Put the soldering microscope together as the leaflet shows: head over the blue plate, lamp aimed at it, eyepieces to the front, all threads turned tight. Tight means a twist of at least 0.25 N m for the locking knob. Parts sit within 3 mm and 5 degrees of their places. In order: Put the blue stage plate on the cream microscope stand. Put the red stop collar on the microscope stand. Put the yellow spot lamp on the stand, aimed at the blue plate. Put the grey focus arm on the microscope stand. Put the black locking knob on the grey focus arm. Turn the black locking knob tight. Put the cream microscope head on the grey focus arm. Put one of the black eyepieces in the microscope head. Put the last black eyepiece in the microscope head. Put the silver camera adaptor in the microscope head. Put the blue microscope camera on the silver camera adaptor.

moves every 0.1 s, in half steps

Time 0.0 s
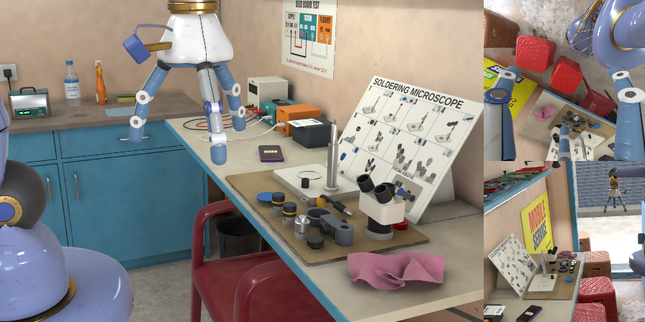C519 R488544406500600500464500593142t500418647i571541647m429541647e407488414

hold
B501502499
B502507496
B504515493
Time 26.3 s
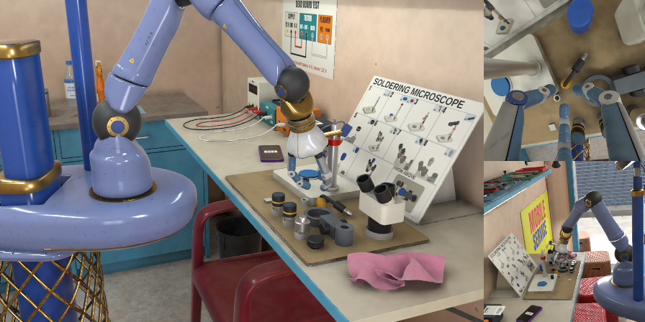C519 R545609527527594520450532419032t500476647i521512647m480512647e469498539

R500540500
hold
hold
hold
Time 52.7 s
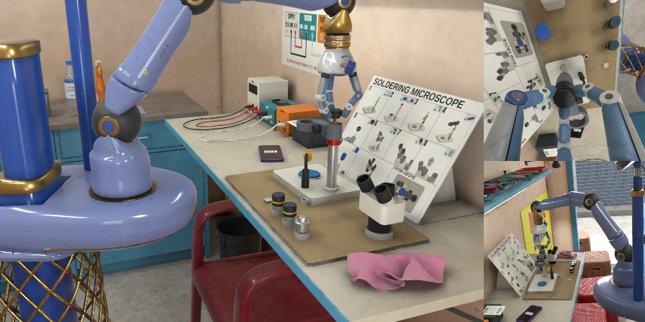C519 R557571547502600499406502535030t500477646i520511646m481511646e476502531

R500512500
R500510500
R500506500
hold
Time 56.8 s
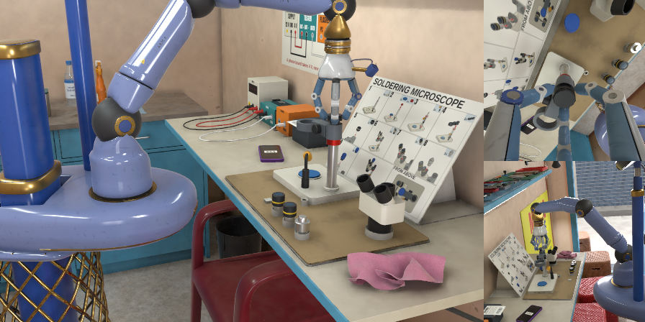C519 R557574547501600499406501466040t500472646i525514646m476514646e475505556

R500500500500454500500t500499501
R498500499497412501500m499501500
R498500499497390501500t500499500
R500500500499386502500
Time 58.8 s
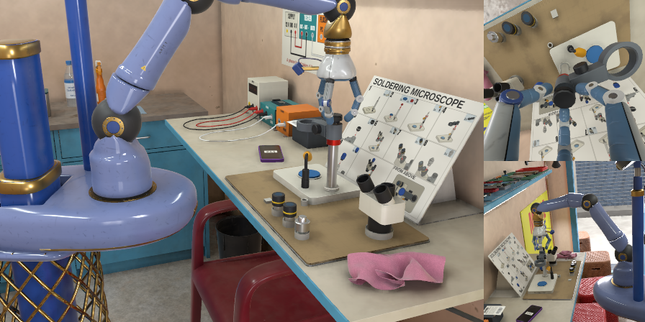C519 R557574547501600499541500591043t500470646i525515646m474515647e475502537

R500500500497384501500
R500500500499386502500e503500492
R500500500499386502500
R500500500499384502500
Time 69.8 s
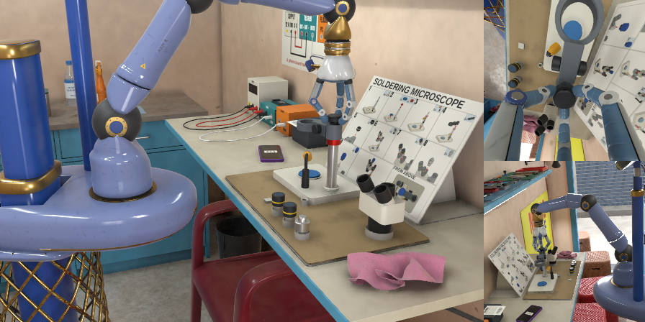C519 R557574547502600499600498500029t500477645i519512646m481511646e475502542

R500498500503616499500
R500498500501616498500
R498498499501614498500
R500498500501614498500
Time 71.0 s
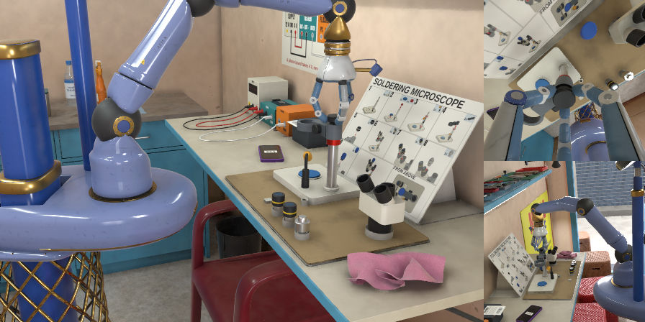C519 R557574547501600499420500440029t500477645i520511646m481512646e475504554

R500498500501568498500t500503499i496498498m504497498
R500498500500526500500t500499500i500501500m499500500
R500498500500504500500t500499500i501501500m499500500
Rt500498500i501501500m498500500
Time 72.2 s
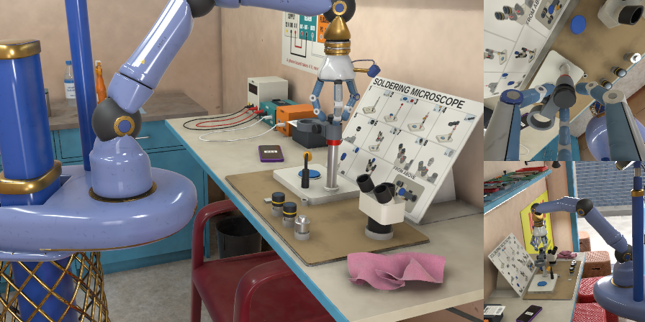C519 R557574547501600499415501447042t500471646i525514647m475515647e475504554

R498500499499390502500
R500500500499386502500
R499498497497386501500
R501498498497386501500
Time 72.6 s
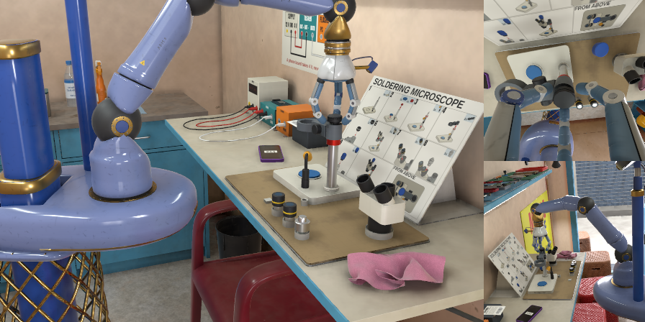C519 R557574547501600499481499402043t500471647i525514647m475515647e475503550

R500500500499384502500
R500500500499384502500e500496488
R498500499499386502500
R500498500499386502500
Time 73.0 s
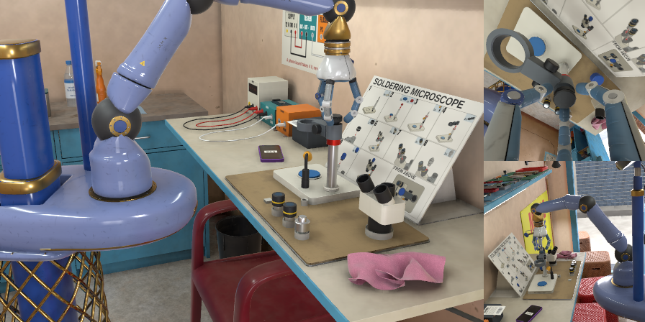C519 R556574547501600499560498420043t500471647i525515647m475515647e475502547

R500498500499384502500
R500500500499384502500
R500500500499386502500
R500500500499386502500
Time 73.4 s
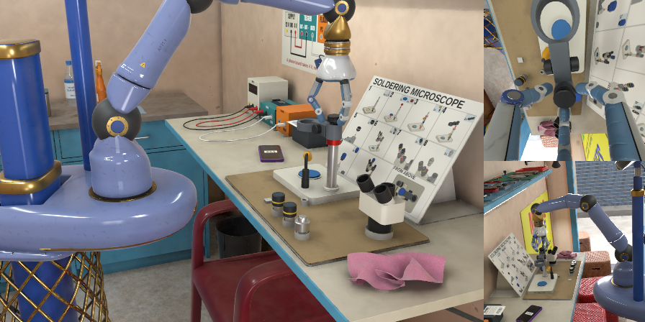C519 R557574547502600499600498490043t500471647i525515647m475515647e475502543

R500500500499386502500
R500500500499384502500
R500500500499384502500
R500500500499386502500
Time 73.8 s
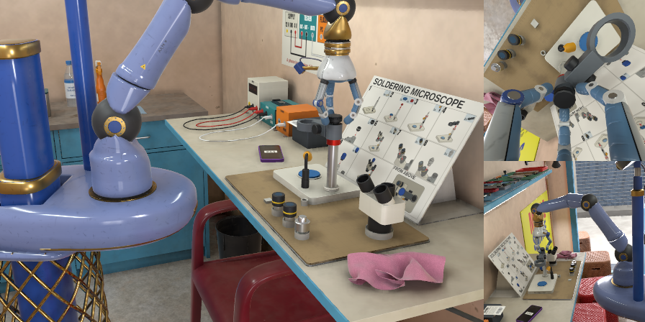C519 R557574547501600499574499567043t500471647i525515647m475515647e475501540

R500498500497386501500
R500498500497384501500
R500500500499384502500
R498500499498386503500
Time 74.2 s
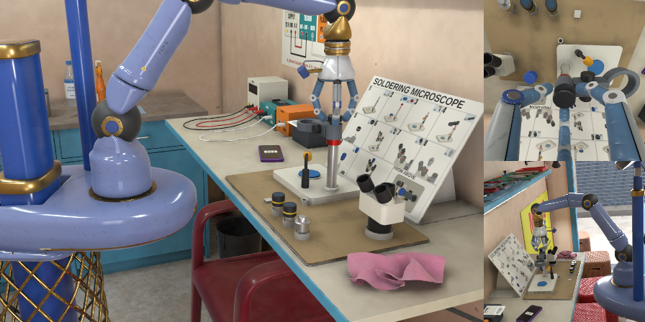C519 R557574547501600499500501600043t500471647i525515647m475515647e475501536

R500500500499386502500
R500500500499386502500
R500500500499384502500
R500500500497384501500
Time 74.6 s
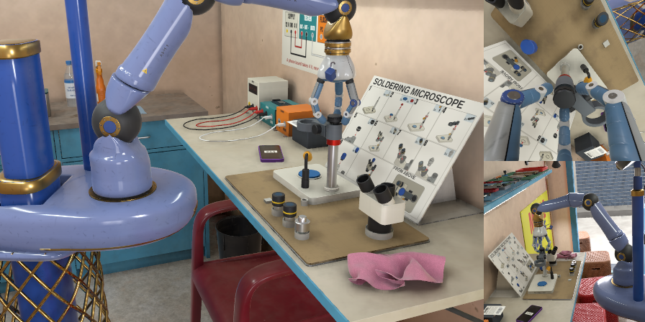C519 R557574547501600499426501567043t500471647i525515647m475515647e476502533

R500500500499386502500
R498500499499394502500t500504500i497499500m503498500
R500500500500430500500t500506500i495497500m505497500
Rt500506500
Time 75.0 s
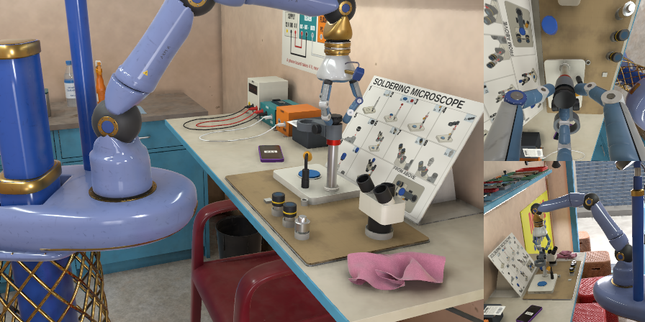C519 R557574547501600499401502512035t500475647i522513647m478513647e477502529

R500500500500496500500t500505500i495497500m505497500
Rt500503498i496498498m504498498
Rt500507497i491495496m508495496
Rt500509495i489493494m511493494
Rt500510496i488493494m512493494
Rt500510496i488493494m512493494
hold
Rt500510496
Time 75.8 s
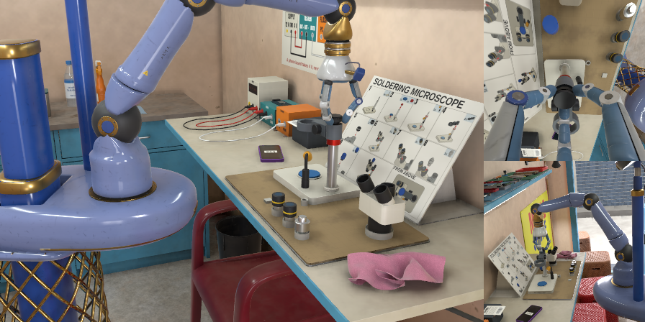C519 R557574547501600499401501512030t500477646i520512646m480511646e477502529

R500498500500508500500
R500498500500546500500
R498498499501588498500
R498498499501610498500t500511496i487493494m513492494
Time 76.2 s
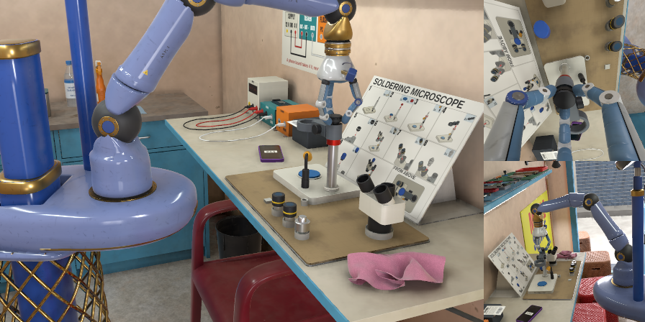C519 R557574547501600499409502542030t500477646i520511646m481512646e476502531

R498498499501616498500t500512495i485492493m514491493
R500498500501616498500e497498524
R500498500501616498500
R500498500501614498500
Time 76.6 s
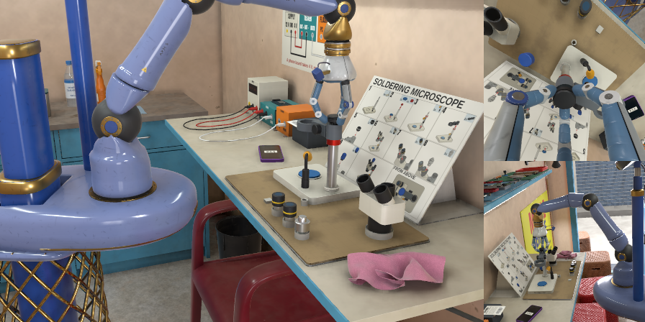C519 R557575547501600499471501596029t500477646i520511646m481512646e476502535

R498498499501614498500
R498498499501616498500
R500498500501616498500
R500498500501616498500
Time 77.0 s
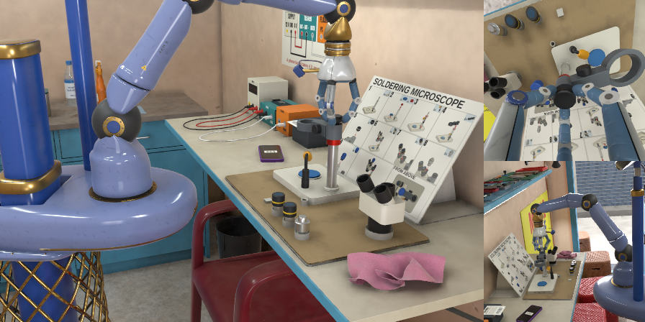C519 R557575547501600499551501586029t500478646i520511646m481512646e475502538

R500498500502616497500
R500498500502614497500
R500496500501614498500
R500498500503616499500m513490493
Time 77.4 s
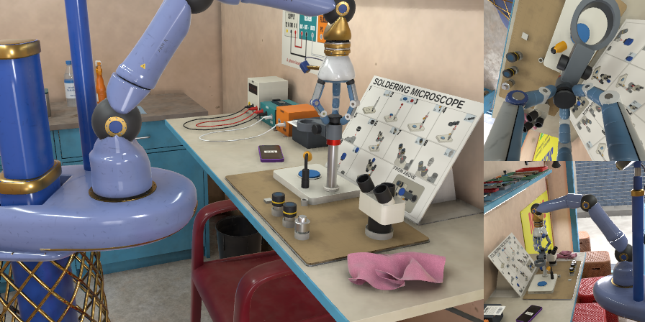C519 R557575547501600499598499521029t500477646i520511646m481512646e475502541

R500498500501616498500
R500498500501616498500
R500498500501614498500
R500496500502614497500
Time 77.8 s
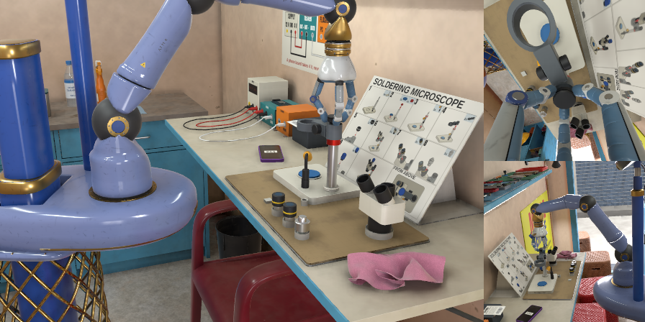C519 R557575547501600499581499442029t500477646i520511646m480511646e475502545

R500498500501616498500
R500498500501616498500
R500496500501616498500e498504525
R498496499501614498500
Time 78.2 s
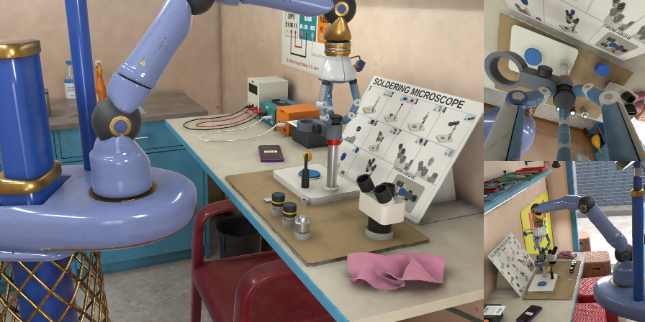C519 R557575547501600500511499401029t500477646i520511646m480511646e475503549

R500498500501614498500
R500498500501616498500
R500496500501616498500
R500496500501616498500
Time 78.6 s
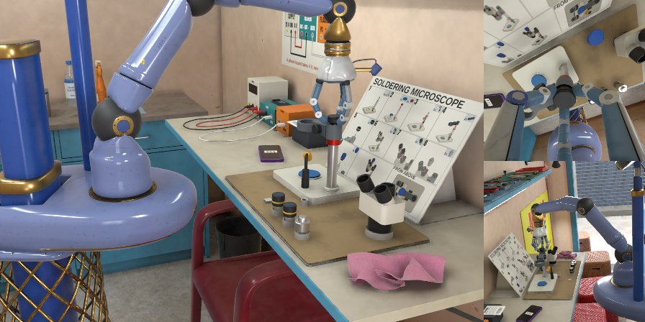C519 R557575547501600500434501425029t500478646i520511646m480511646e475504553

R500496500500608500500t500509497i489494495m511493495
R500496500500568500500t500503499i496498499m504497499
R500498500500526500500t500499500i500501500m499500500
Ri501501500m499500500
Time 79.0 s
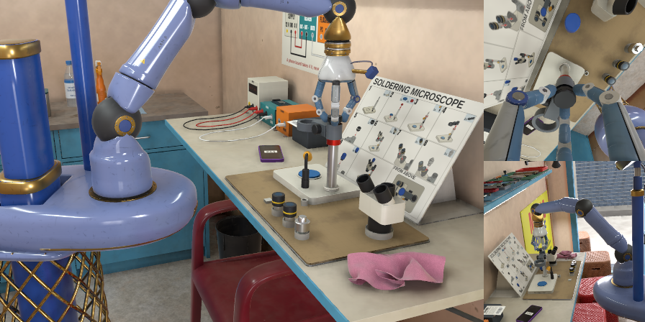C519 R557575547501600499406501466032t500476646i521512647m480512647e475505556

Rt500498499i501501499m498500499
Rt500498499i501501499m498501499
Rt500497500i503502500m497501500
Ri502501500
R498500499500492500500t500498500i502501500m498501500
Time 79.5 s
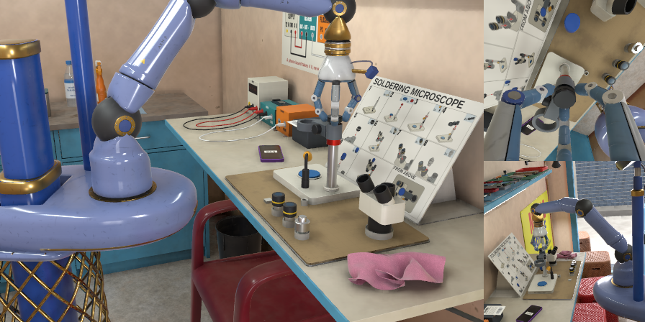C519 R557575547501600499406501466039t500473646i524514646m476514646e475505556

R498500499500454500500t500498500m498501500
R500498500499412502500
R500498500497390501500t500499501i501501501
R500500500497386501500
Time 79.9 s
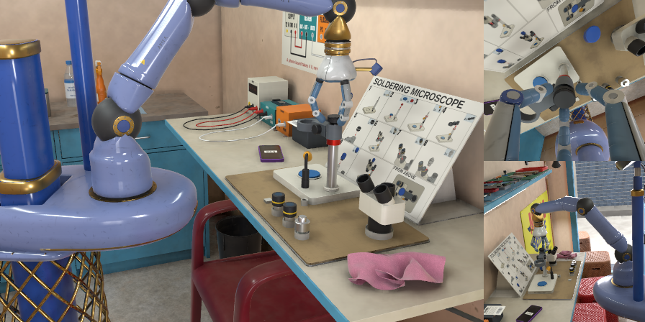C519 R557575547501600499443500418042t500471647i525515646m475514646e475504553

R500500500499386502500
R500500500499384502500
R500500500499384502500
R498500499499384502500
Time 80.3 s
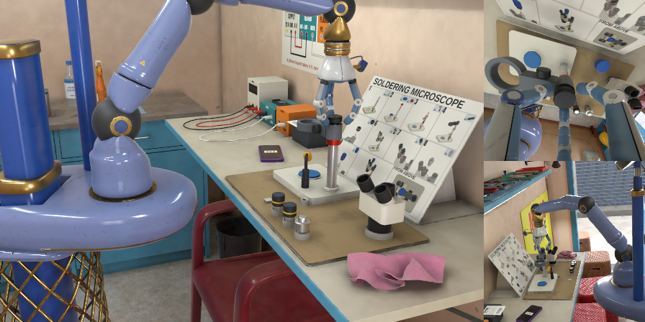C519 R557575547501600499523498403043t500471647i526515647m475514646e475502548

R501498498499386502500
R501498498499386502500
R500500500499386502500
R500500500499384502500
